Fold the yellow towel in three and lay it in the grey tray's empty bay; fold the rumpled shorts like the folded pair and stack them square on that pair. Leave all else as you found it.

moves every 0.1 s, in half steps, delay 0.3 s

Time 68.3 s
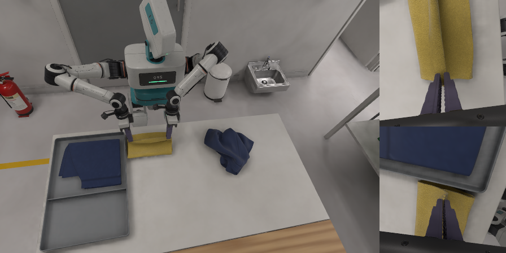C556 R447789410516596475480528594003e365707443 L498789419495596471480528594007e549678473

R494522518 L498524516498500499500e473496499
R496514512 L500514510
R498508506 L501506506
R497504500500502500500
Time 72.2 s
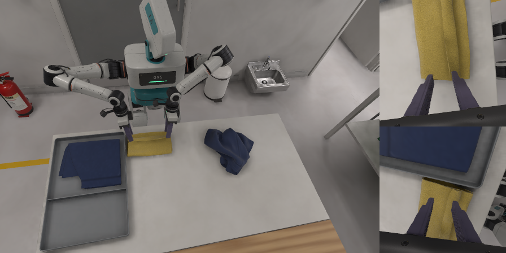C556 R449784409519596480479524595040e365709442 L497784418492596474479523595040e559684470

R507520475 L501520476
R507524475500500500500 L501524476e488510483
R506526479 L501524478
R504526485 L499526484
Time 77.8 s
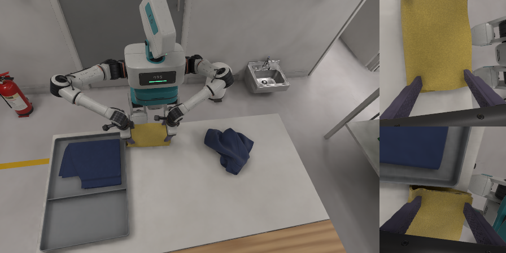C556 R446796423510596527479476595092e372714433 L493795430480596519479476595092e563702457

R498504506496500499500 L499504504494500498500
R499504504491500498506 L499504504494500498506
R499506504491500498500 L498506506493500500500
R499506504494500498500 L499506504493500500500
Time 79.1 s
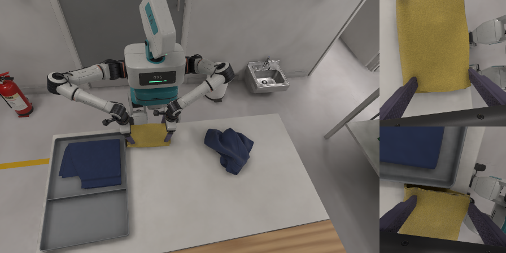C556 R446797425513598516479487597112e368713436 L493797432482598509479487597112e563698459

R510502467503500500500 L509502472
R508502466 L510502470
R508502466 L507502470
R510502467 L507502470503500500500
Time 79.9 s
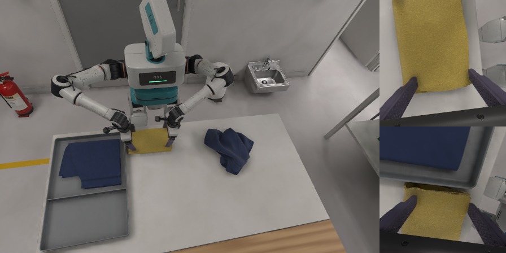C556 R450797413513598517478486597112e375714431 L496797422482598511479486597111e563702457

R504504488 L504502488
hold
hold
R498502499
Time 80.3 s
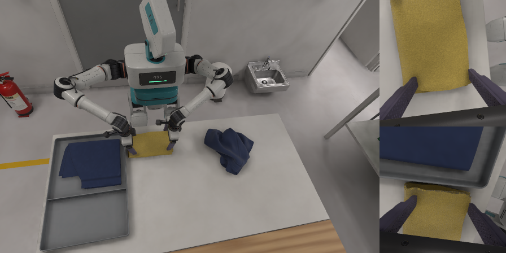C556 R451797408512598518479485597112e378714429 L497797418482598511479486597111e562703456

hold
R498502499500500500497 L501502498500500500497
R500498500 L501498498
R500494500498500499490 L500494497498500499491
R500488500496500499500 L500488497496500499490
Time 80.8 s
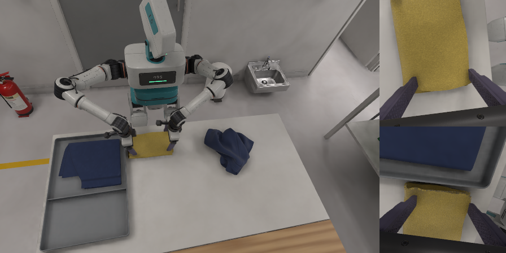C556 R451796408513598517479485597112e377714429 L497797417482598510479486597111e562703456

R499482502493500500478 L500482500493500500477
R498488506491500498500e489484514 L499488504491500498500
R497496510488500499478 L497496510490500497479
R497502518487500497500 L497502518488500496500
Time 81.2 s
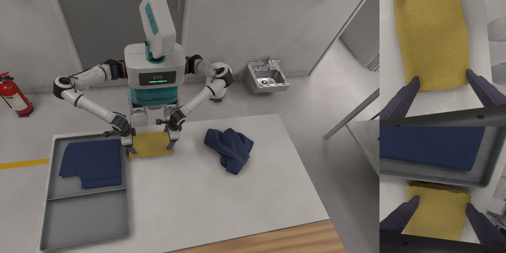C556 R451794408513598514479489597081e376713431 L497794417483598507479489597081e563701457

R495502524490500497492 L496502522488500499493
R495502519494500498500 L494502521493500500500
R497502513496500499500 L497500513496500499500
L498500506
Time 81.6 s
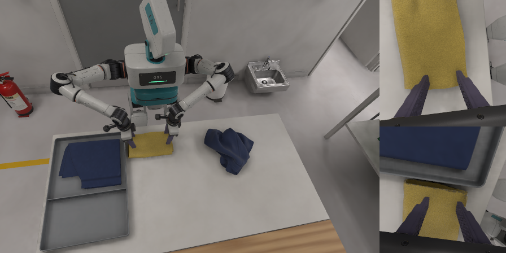C556 R450794411515599505479498598052e372711434 L497794421485599499479498598053e563696461

hold
hold
hold
R500508503 L499510502
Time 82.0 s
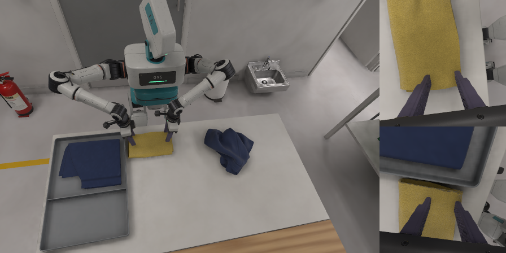C556 R450794413515599503479500598052e371711435 L496794422485599497479500598053e563695462

R499516504 L499518504
R499520504 L499520504
R502518504 L498518503
R500512503 L499512502
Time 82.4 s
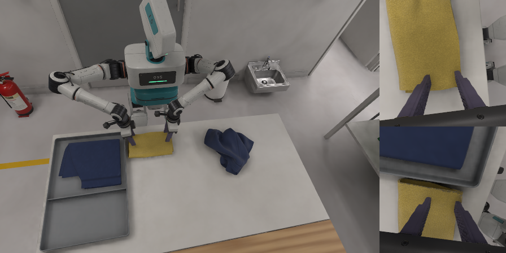C556 R450796413515599504479500598052e371712435 L496796423485599497479500598053e562695461

hold
hold
hold
R500502500
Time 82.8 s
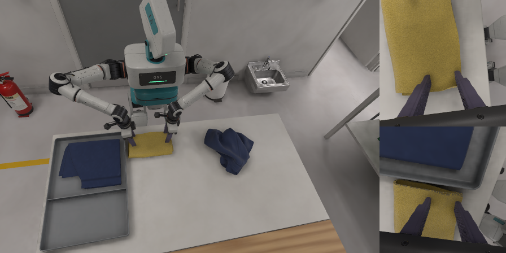C556 R450798414515599503479500598052e371712435 L496798423485599497479500598053e562696460

R500504500 L500504500
R500506500 L500506500
R500506500
hold
R500506500 L500506500
hold
R500506500
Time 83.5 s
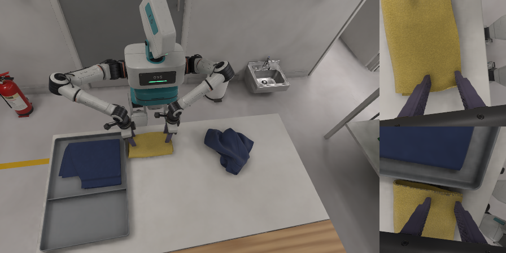C556 R450799414515599503479500598051e371713434 L496798423485599497479500598053e562696460

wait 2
R500506500500500500492 L502506501500500500490
L502506501500500500490
L500506500500500500490
hold
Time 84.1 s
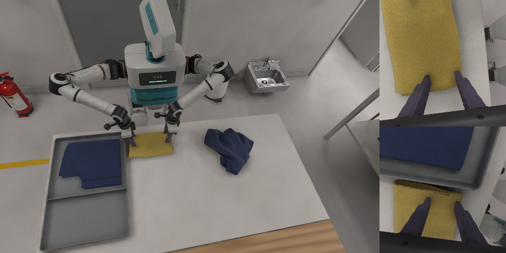C556 R450799414515599503479500598051e371713434 L496799423485599497479500598053e562696460

R499508502
hold
R500506500503500500492 L500506500502500501493
hold
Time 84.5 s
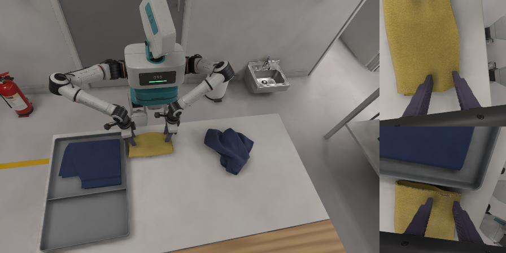C556 R450799414515599503479500598044e371713434 L496799423485599496479501598043e562696460

hold
R500508500500500500500 L502506501500500500504
hold
hold
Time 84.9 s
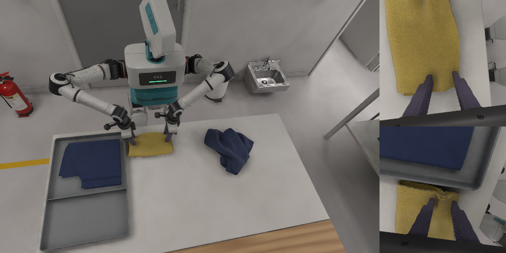C556 R450799414516599504479500598036e371713434 L496799423484599496478500598042e562696460

R500506500500500500493 L500508500501500498491
L500508500501500498490
R500508500502500501493 L500506500502500501490
hold
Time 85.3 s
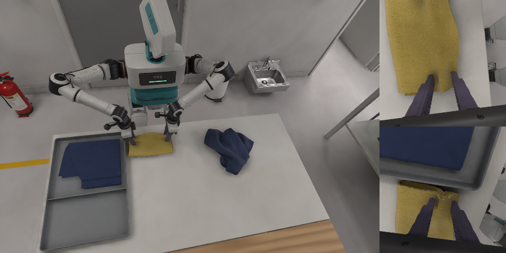C556 R450799414516599503479500598036e371713434 L496799423484599496478501598037e562696460

hold
hold
R497508500500500500490 L502506501501500498494
R497508500500500500490
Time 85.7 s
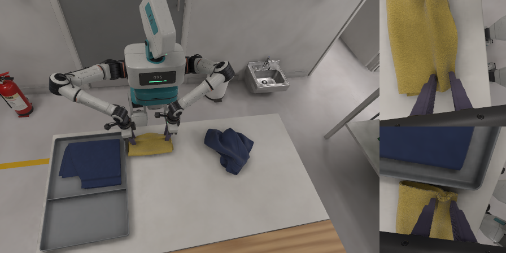C556 R450799414515599503479500598030e371713434 L496799423484599496478500598028e562696460

hold
hold
R497508500502500501493 L502508501500502500490
L502508501500502500490
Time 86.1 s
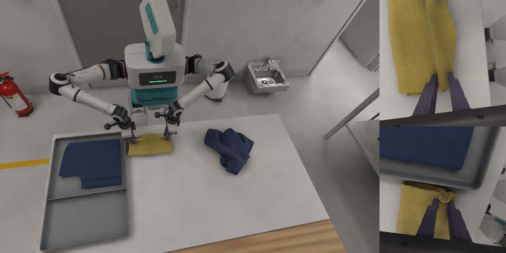C556 R450799414516599503479501598021e371713434 L496799423484599497478500598023e562696460

hold
hold
R499508502502500501492 L500506500501500498492
hold
hold
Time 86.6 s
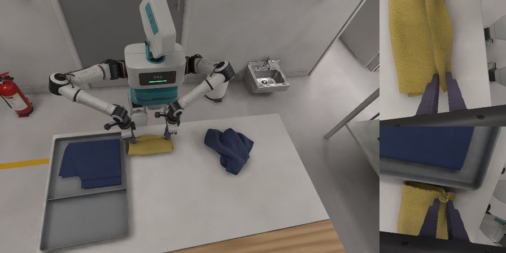C556 R450799414516599503479500598016e371713434 L496799423484599496479500598016e562696460

hold
R497508500502500501493 L502506501500500500493
hold
hold
hold
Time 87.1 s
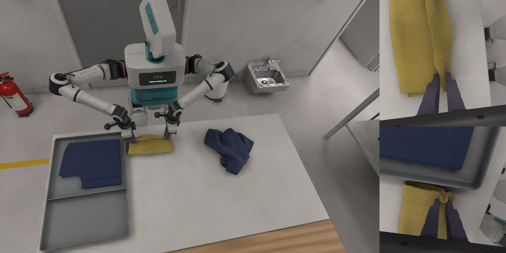C556 R450799414516599503479500598012e371713434 L496799423485599496479500598013e562696460

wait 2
R497506500 L502504501
R497500500 L502498501
R497492500 L502490501
R498482499 L501482498503500500500
R498476499 L501476498
R498472499 L502474501
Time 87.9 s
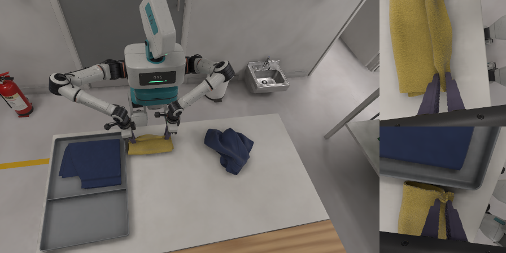C556 R450799414516599504479500598012e370713435 L496798423485599496479500598013e562696461

R498472499 L502474501
R500476500 L500478500
R500484500 L500484500
R498490499 L502490501
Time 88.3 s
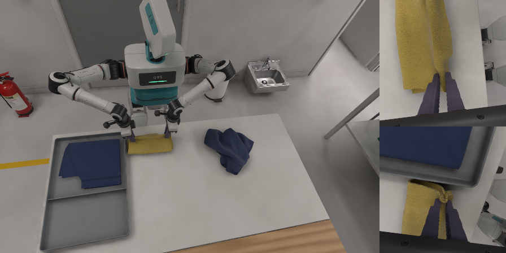C556 R450793414515599504479500598012e370711436 L496793423485599497479499598013e564694462

hold
L501498498
L501500498
R499500502
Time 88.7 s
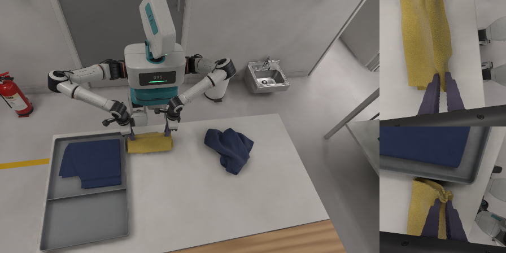C556 R450790414515599504479500598012e370710436 L496790423485599497479499598013e564694463

L500500500
R500494500 L500494500
R498484499497500500500 L500484500498500499500
R500470497496500499500 L501470498496500499500
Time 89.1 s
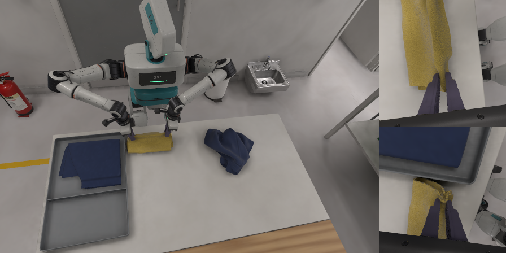C556 R450790414515599504479500598012e370710436 L496790423485599497479499598013e564694463

R501456496493500500500 L502458497494500498500
R502448494493500500500e499476514 L502452494494500498500
R502446491493500500500e501474516 L502448491491500498500
R503450490491500498500 L501450488491500498500
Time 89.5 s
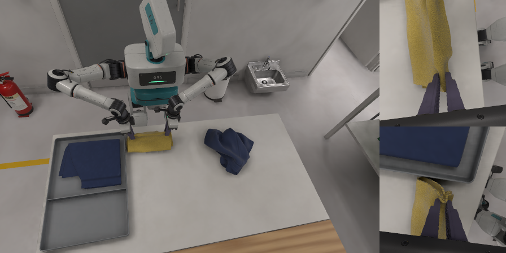C556 R450785413516599501479502598012e369709438 L496785423485599495479502598012e564691466

R504456485488500499500 L504456485490500497500e494476521
R504460478487500497500 L504460478488500496500
R506462469485500496500 L505462471485500496500
R508464460484500498500 L508466460482500497500
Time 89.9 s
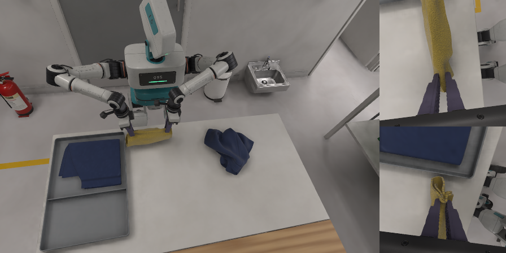C556 R451774412517598495479508597012e368704441 L496774421486598489478508597012e564686470

R511466453482500497500 L512466451482500497500
R512470444482500497500 L512470444484500495500
R512474438482500497500 L512474438485500496500
R512480438484500498500 L513480440485500496500
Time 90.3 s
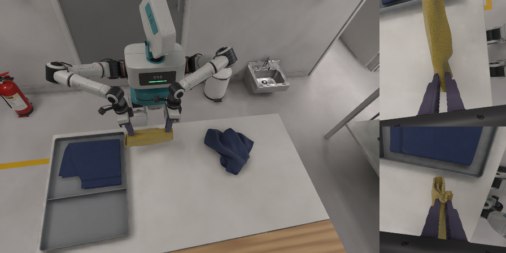C556 R452766404519597485480519596012e369702442 L498766414489597478479519596012e563684473

R511484446487500497500e514492495 L513484447487500497500e491498498
R508490460491500498500 L510488460488500499500
R504494475493500500500 L505494474
R501498488
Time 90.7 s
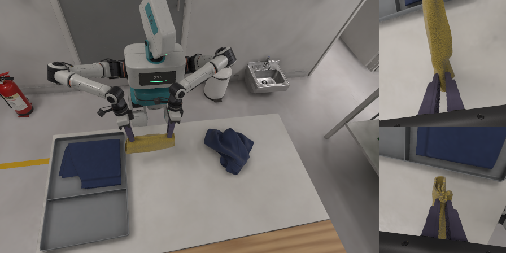C556 R455760392521594474480530593011e372701440 L500761401491594468480530593012e561684471

L501500498498500499500
R500500500
hold
hold
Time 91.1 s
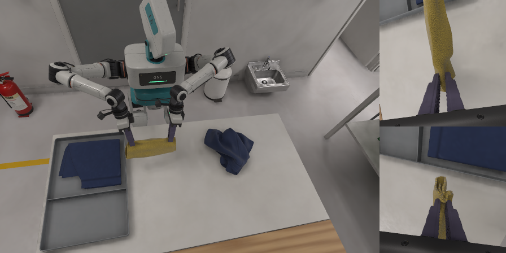C556 R456759387522593471480534592011e373701439 L501760396491593465480533592012e561684471

hold
hold
hold
hold
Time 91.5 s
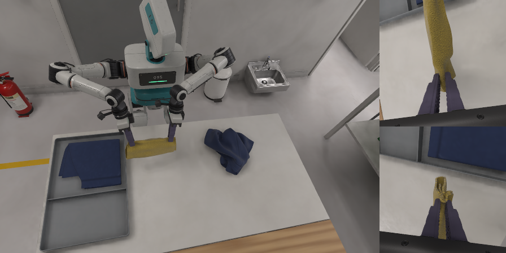C556 R456759387522593471480534592011e374701439 L501759396492593464480533592012e561684471

hold
B500500499
B500500494
B500500487
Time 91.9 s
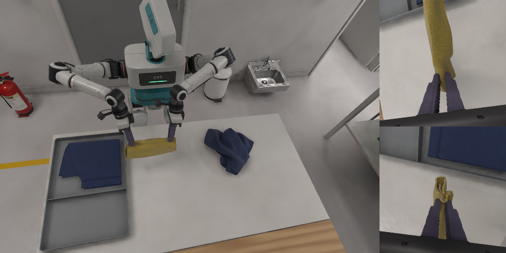C556 R456759387522593471480533592011e374701439 L501759396492593464480533592012e561684471

B500500480
L498500499 B500500473
R497500500 B500500466
B500500459
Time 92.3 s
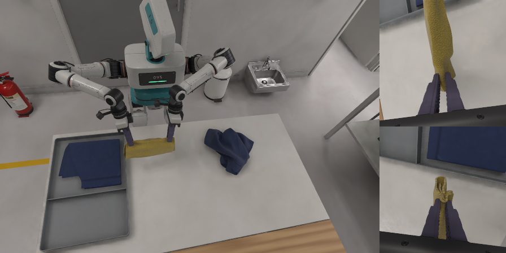C556 R452759387521593470483533593011e371701443 L498759396491593465482533593012e559684468

B500500453
B500500448
B500500443
R497498500 B500500437
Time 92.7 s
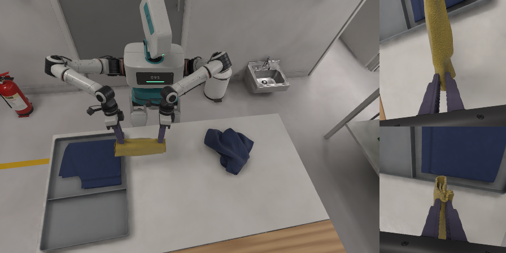C556 R438759390518593468493534594011e362701456 L484760393487593466492533594012e552684458

B500500432
L497498500 B500500428
B500500425
L500500500 B500500422
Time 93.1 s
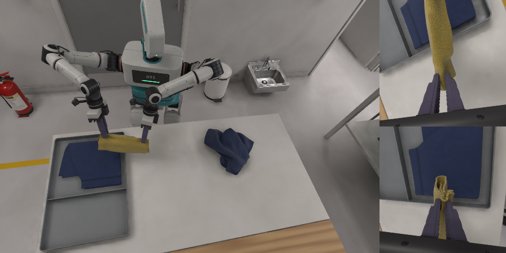C556 R415759398512593465510534594011e352701478 L462760393481593469509534594012e540684444

B500500420
B500500418
B500500417
R499500502 B500500417
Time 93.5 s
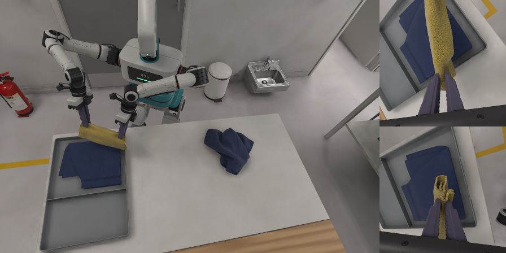C556 R389759415504593463531534589011e346701507 L433759398474593474531534589011e520684430

B500500417
B500500417
B500500418
B500500420
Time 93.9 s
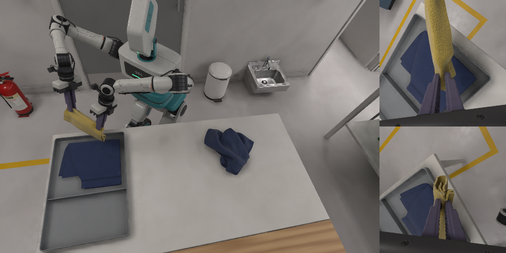C556 R366759439494593464552534578010e348701539 L404759412469593481552533579011e496684420

B500500423
B500500426
B500500430
R500500500 B500500434
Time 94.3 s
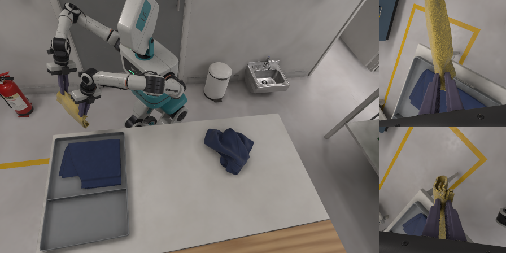C556 R352759463487593466568534565010e354701561 L383759429465593488568533565011e478684417

B500500439
B500500444
B500500449
R498500499 L501500498 B500500455
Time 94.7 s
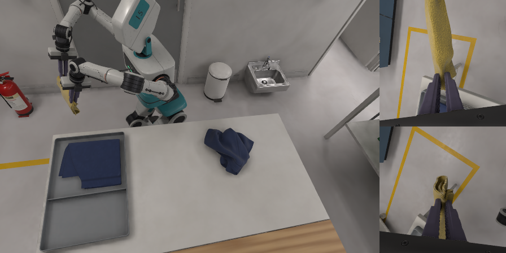C556 R342759493479593470582534547010e369701590 L364759453463593497581534547011e452684419

B500500462
B500500469
L501500498 B500500475
R500500500 B500500482
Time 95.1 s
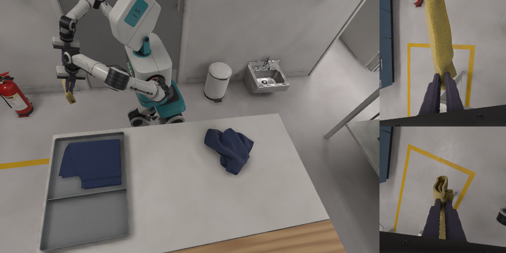C556 R340759513475593473588534534010e380701604 L356759469463593502588534535010e438684423

R501500498 L502500497 B500500489
B501500496
B510500500
L498500499 B524500500
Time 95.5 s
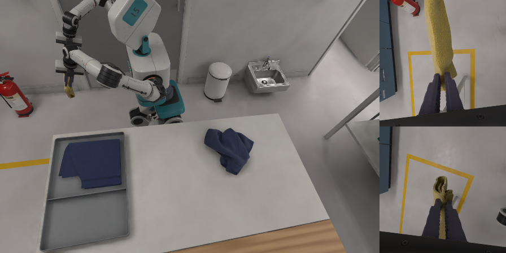C556 R340759522473593475590534528010e385701609 L353760477464593505590534529010e433684424

R496502499500500500500 B540500499
B551500499
B555500500
R497500500 B553500500
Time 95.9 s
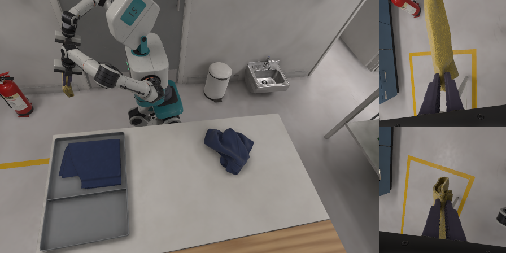C556 R334759520472593475590534528010e377701606 L347759475463593505590534528010e424684422

B547500499
B536500499
B520500500
B506500502
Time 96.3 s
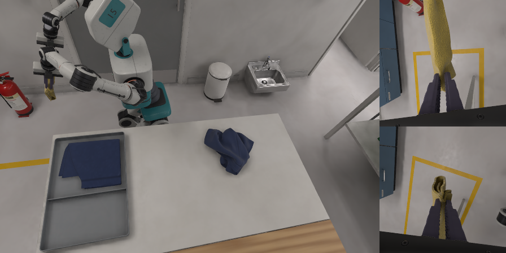C556 R311759513473593475590534528010e355701599 L324760469464593505590533528010e402684415

B499500506
B499500514
B502500522
R498502499 L500500497 B504500530
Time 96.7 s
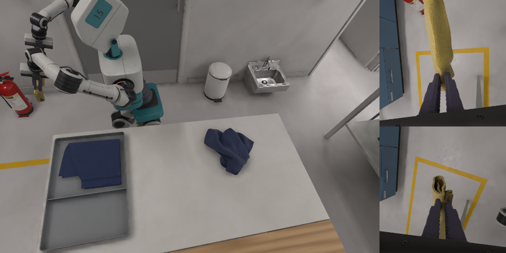C556 R304759511473593475590534528010e349701597 L317760466464593505590533528010e397684413

B506500537
L501500498 B506500544
B507500551
R501500498 L501500498 B507500557
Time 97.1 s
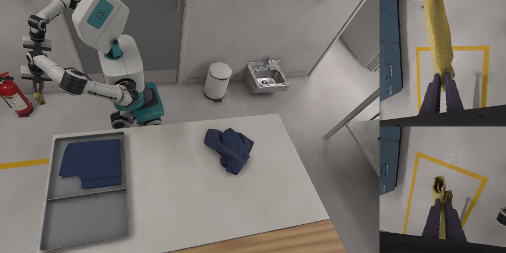C556 R303759501475593473587534535010e340701589 L319759457463593502588534535010e404684410

L501498498500498500500 B508501562
L501500498 B509501567
L501500498 B509501572
B509500576
